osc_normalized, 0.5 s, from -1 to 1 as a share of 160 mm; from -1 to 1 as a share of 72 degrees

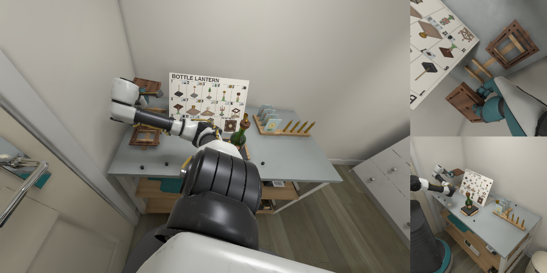R 442 -623 933, 36 -93 -5, -2 4 -100, 7, tips 16 40 123, 24 63 124, 6 60 124, -10 43 56, -22 42 50. Base. Head -77 46. Camera 75 -84 1328, 6 -67 -74, -96 -23 13

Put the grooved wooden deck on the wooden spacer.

[-0.004, -0.002, 0.236, 0.000, 0.000, 0.000, 1.00, -0.006, -0.005, -0.001, 0.000, 0.000, 0.000, 0.000, 0.000, 0.000, 0.000, 0.000, 0.000, 0.000, 0.000, 0.000, 0.000, 0.000, 0.000, 0.000, 0.000]
